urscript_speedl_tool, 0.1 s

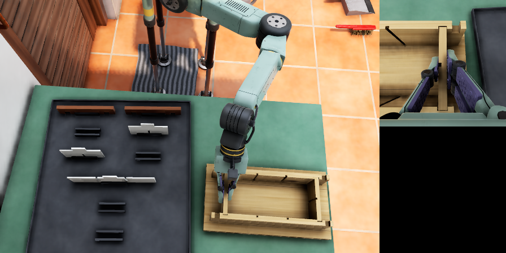R 120 968 188, -5 79 -60, -100 -1 8, 11. Base. Camera 1048, 2 93 38, 100 -2 0

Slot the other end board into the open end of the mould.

speedl(in_tool([0.000, 0.000, 0.000, 0.00, 0.00, 0.00]), a=5)
rq_move(173)
set_base([0.000, 0.000, 0.00])
